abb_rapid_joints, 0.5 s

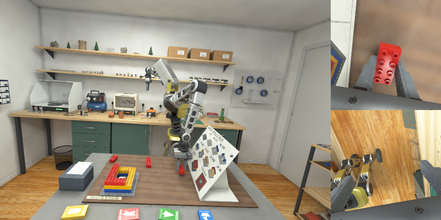R joints 9 126 20 104 -46 105 -156, 297 -358 1283, 0 0 -100, 0 -100 0, 110. L joints 40 132 -123 124 -100 13 80, -24 486 869, 0 0 -100, 100 3 0, 30. Torso joints 468. Base. Camera 118 1319 1379, -2 -98 -18, -100 1 7
T_ROB_R: MoveAbsJ [8.9,126.5,19.9,104.5,-46.0,104.9,-155.8], vmax, fine, tool0;
T_ROB_R: g_MoveTo 110.0;
T_ROB_L: MoveAbsJ [39.6,132.4,-123.3,124.3,-99.7,13.0,79.5], vmax, fine, tool0;
T_ROB_L: g_MoveTo 30.4;
Set_torso [467.5];
Set_base [0.0,0.0,0.0];

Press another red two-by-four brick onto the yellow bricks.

T_ROB_L: MoveAbsJ [37.0,129.5,-107.0,128.1,-108.7,22.2,73.0], vmax, fine, tool0;
T_ROB_L: g_MoveTo 20.4;
